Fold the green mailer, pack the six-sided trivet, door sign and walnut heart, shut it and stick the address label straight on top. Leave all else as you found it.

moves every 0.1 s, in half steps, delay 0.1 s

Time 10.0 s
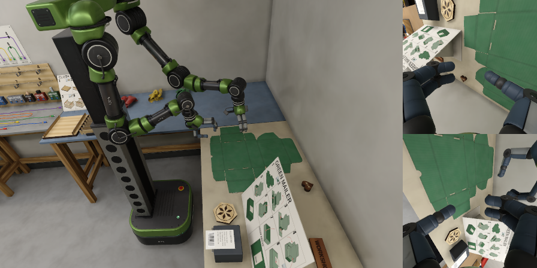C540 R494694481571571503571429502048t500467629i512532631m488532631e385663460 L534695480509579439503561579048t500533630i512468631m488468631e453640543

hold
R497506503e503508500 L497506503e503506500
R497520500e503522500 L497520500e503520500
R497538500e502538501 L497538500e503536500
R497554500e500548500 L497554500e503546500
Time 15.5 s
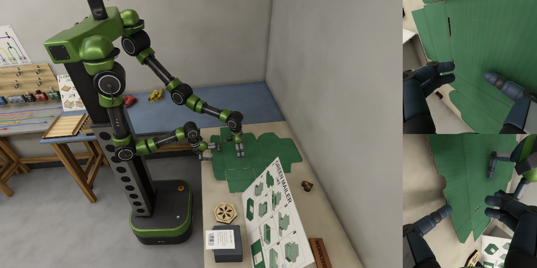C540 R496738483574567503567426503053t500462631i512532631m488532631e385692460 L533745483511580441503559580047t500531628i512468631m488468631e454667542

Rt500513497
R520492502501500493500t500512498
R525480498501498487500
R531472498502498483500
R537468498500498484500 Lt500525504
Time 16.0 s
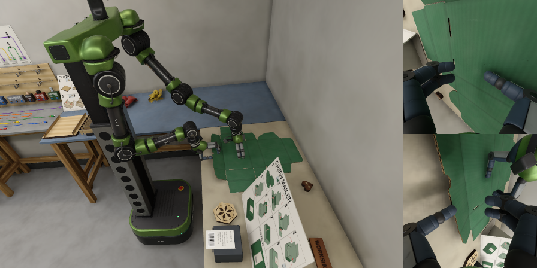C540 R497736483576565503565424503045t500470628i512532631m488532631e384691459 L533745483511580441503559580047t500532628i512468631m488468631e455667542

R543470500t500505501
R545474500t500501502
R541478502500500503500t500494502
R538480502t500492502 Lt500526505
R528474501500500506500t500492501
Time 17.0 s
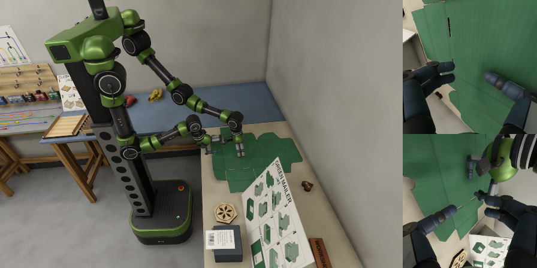C540 R503725483577563504563423503042t500471629i512531630m488531630e390692461 L533745483510580441503559580046t500531628i512468631m488468631e454667542

R439550497t500508497i500492498m500492498 Lt500525505
R446558498t500501500i500499500m500499500
R462568498t500504500i500497500m500497500
R479574500t500495503i500502502m500502502
R503568500t500497502i500500501m500500501
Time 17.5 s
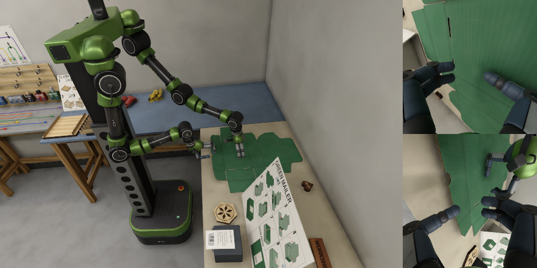C540 R491736482577564504564423503033t500476628i512526630m488526630e378690458 L533745483511580441503559580046t500531628i512468631m488468631e454667542

R526548501
R538524502t500509500i500492500m500492500
R538506502t500502500i500499500m500499500
R528498501t500507497i500495498m500495498 Lt500525506
R518498500
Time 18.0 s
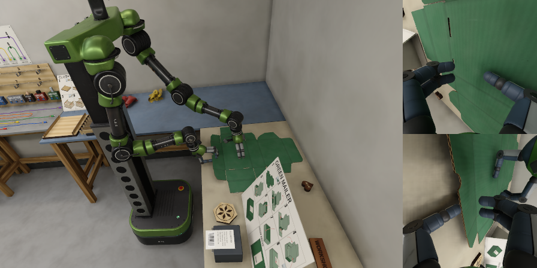C540 R496743483577564504564423503029t500477630i512523631m488523631e381691459 L533745483510580441503559580046t500531628i512468631m488468631e454667542

Rt500507496i500495498m500495498
Rt500506498i500496499m500496499
Rt500506498i500496499m500496499
Rt500505499i500496500m500496500 Lt500524506
Rt500506498i500496499m500496499
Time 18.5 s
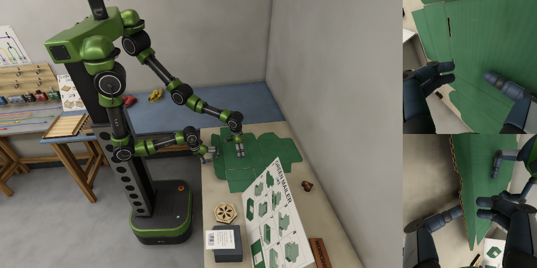C540 R497743483577564504564423503018t500483626i512518628m488518628e382691459 L533745483510580441503559580046t500531628i512468631m488468631e454667542

Rt500506498i500496499m500496499
Rt500506498i500496499m500496499
Rt500506498i500496499m500496499
Rt500506498i500495499m500495499
Rt500506498i500495500m500495500
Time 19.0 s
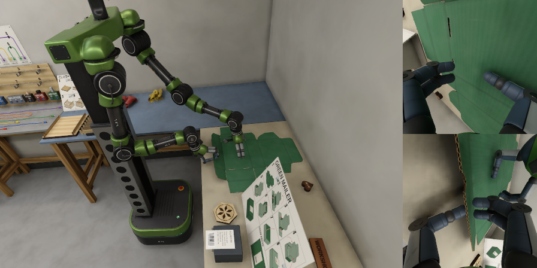C540 R497743483577564504564423503007t500488625i512512627m488512627e382691459 L533745483510580441503559580046t500531628i512468631m488468631e454667542

Rt500506498i500496500m500496500
Rt500507497i500496499m500496499
Rt500507497i500495499m500495499
Rt500508496i500494498m500495498
Rt500508496m500494498
Rt500509495i500493497m500493497
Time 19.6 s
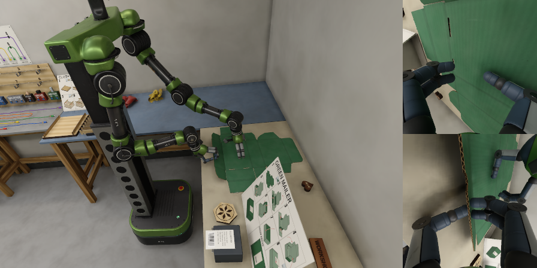C540 R497743483577564504564423503000t500492626i512508628m488508628e382691459 L533745483511580441503559580046t500531628i512468631m488468631e454667542

Rt500510495
Rt500511493i500492496m500492496
Rt500511493
hold
L489528504
L492510503
R504498501 L489488504
R502484504 L490468505
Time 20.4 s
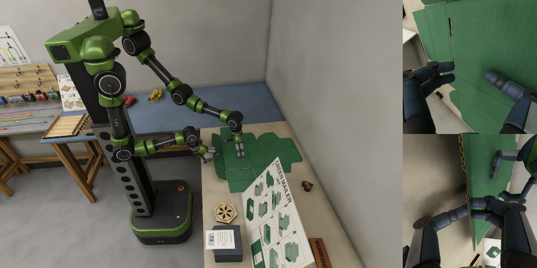C540 R497743483577564504564423503000t500492626i512508628m488508628e382691459 L533744482510580440503560580048t500533629i512468631m488468631e454668542

R498468506499498502500 L491452508t500525507i500496506m500496506
R488460514499496502500 L493442517496500502500t500529511i500492515m500492515
R476460519499494502500 L495438527t500526509i500484514m500484514
R465468525499492502500i500490495m500491495 L492440536t500520506i500475510m500475510
R458476527500490500500 L494442543496500499500t500520500i500476504m500476504
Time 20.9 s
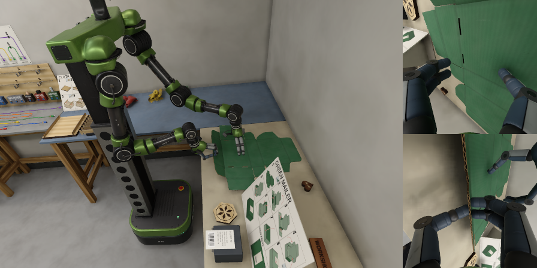C540 R496737485577564506564423505000t500493626i512508629m488508629e381691458 L532734485509579439502561579093t500566643i512455645m488455645e450672545

R455486530500490500500 L497448570486498498500t500510501i500478502m500478502
R455492530500488500500 L502456598474496496500t500502501i500487500m500487500
R454494531499488502500 L502466622464496495500t500496502i500491499m500491499
R455494533499488502500 L503468630461494493500
R455492533500488503500 L501472632460494494500
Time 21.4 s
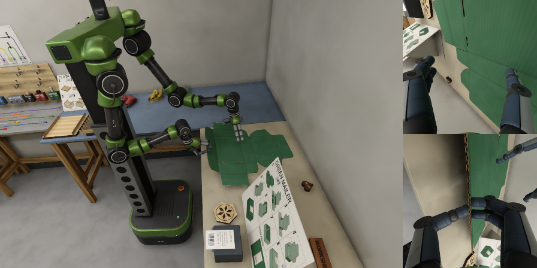C540 R487734491576564511563423509000t500493626i512508629m488508628e376690455 L532724502513569429502572570126t500576645i512428647m488428647e444679556

R459490531502488501500 L501474632460494494500t500499500
R469492520 L501480632458494493500i500499500m500499500
L504488632460494491500
R493498505 L503498633460494491500
R497496503499498502500 L503506633461492493500
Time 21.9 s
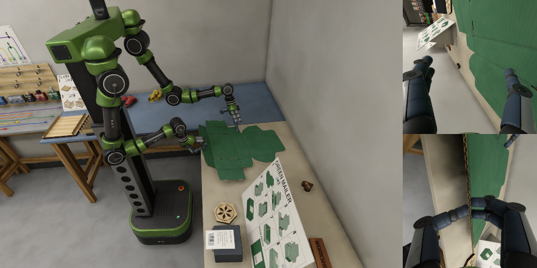C540 R480733495575564516563423513000t500493626i512508629m488508628e372688451 L533720529519545413504588547126t500575645i512426646m488426646e436685571

R502482501 L503516633460492494500
R504466501t500510494i500490493m500492496 L503522630460492494500
R507452501 L503528630460494494500
R509448502 L503532627461494493500
R511446502 L503534627461492493500
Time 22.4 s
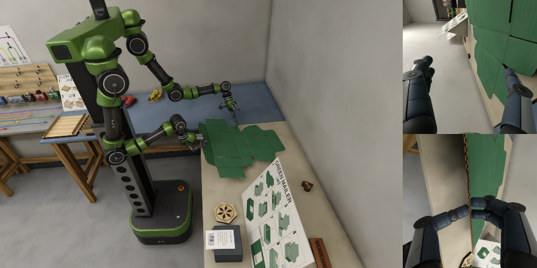C540 R481727496575565516563424513000t500493626i512508629m488508628e373689451 L534723557525517405506598519126t500575645i512426647m488426647e436684583

R511450502 L504534620464492492500
R507464501 L501524586474494496500
hold
L497504513496498499500
L497498500
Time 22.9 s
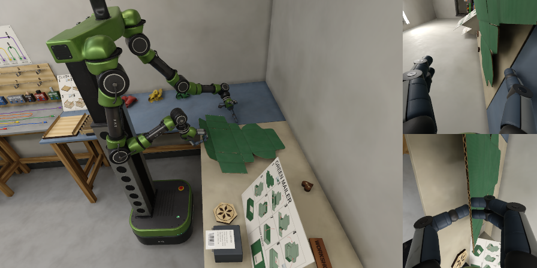C540 R483719496574565516563424513000t500493626i512508629m488508629e377690453 L535728576529497404510600500126t500575645i512426647m488426647e445677595

R497498497
hold
hold
hold
R499498502
R499498502
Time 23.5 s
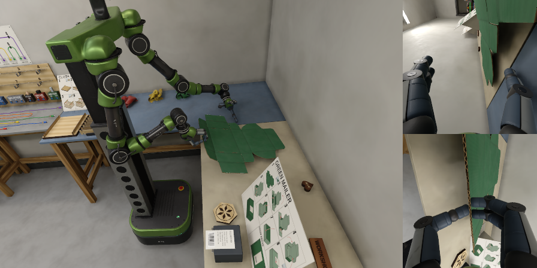C540 R483719496575565516563424513000t500493626i512508629m488508629e377690453 L535728576529497404510599500126t500575645i512426647m488426647e445677595

Rt500510494i500489493m500491496
hold
hold
L505500470500502500500
L515500441500504500500
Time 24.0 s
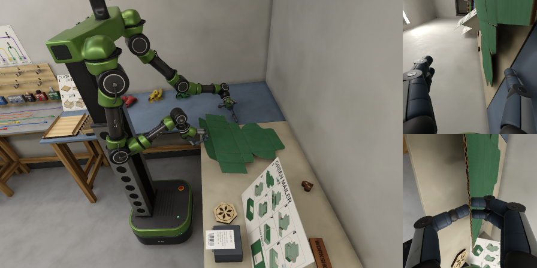C540 R483719496575565516563424513000t500493626i512508629m488507629e377690453 L535728576529497404510599500126t500575645i512426647m488426647e445677595

L523502416
L525502410500504500500
L527502409
L527500409501504498500
L527500409
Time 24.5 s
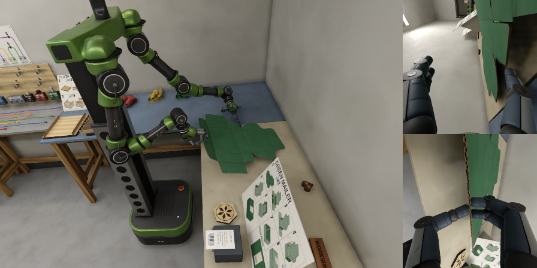C540 R483719496575565516563424513000t500493626i512508629m488507629e377690453 L539729561526497404510600499126t500575645i512426647m488426647e448677590

R497502500 L523500414501504498500
R491522498 L510498440501502493500
R487544497500500500500 L498496466500502484500
R483562495 L486494488500502479500
R481568497 L484494497500502479500
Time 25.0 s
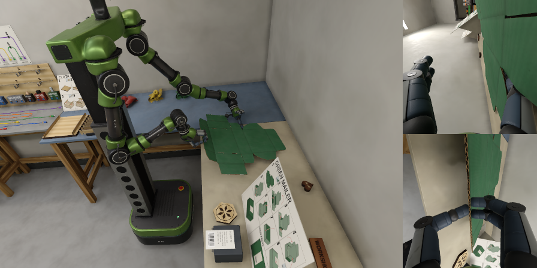C540 R483722496575565516563424513000t500493627i512508629m488507629e376689452 L543729546524496403514599500126t500575645i512426647m488426647e451676584

R483570498 L487494499500500484500
R486572498
R489572498
R490570496t500509494i500490494m500494496
R491550498t500503498i500496498m500498499 Lt500498501
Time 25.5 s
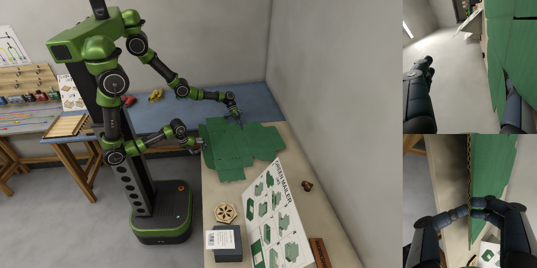C540 R480737496575564516563423513000t500492628i512509629m488507630e372688450 L541728545523494403524597500126t500576645i512426647m488426647e447678584

Rt500500499i500501500m500501500
Rt500499499i500502500m500502500
R497500500500500500500t500498499i500503500m500503500
Rt500497499i500504500m500504500
Rt500491500i500509500m500510500
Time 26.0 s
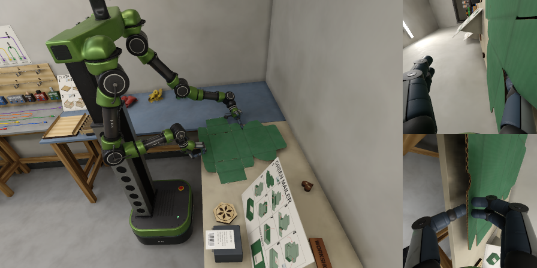C540 R479743495575565516563424513004t500489628i512511630m488509630e371688450 L541728545523494403524597500126t500575645i512426647m488426647e447678584

Rt500491501i500507501
Rm500507501
Rt500498501m500503501
R496498499t500496501i500505501m500505501
R483486495t500488501i500513500m500513500
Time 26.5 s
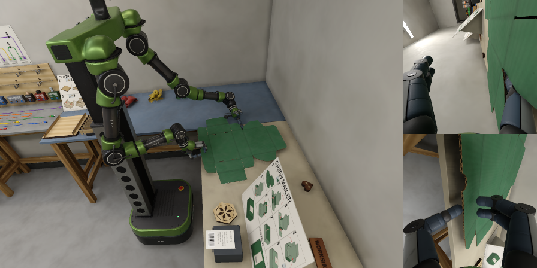C540 R479743496575564516563424513022t500480629i512519630m488519630e371688450 L541728545523494403524597500126t500575646i512426647m488426647e447678584

R464474492t500488500
R453464490
R448456489t500496500
R464432495498498499500
R483410501496494499500m500501500
